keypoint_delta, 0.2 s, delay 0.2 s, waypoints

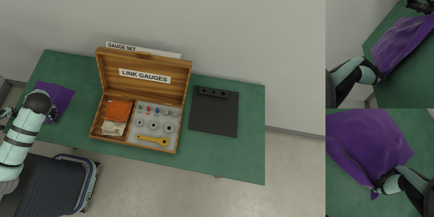R -654 1065 354, -12 78 -62, 15 63 76, 0, tips 12 33 105, 19 42 106, 1 42 106. L -872 1069 368, -1 100 0, -20 0 -98, 0, tips 10 -43 102, 17 -32 101, 2 -45 107. Base. Camera 1107, 0 93 36, 100 0 0

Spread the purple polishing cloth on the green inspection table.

R499507497497495495499501501t504529487i497483492m503489494 L499505495500501500500501500t506481490i499506496m502511494 B500501500
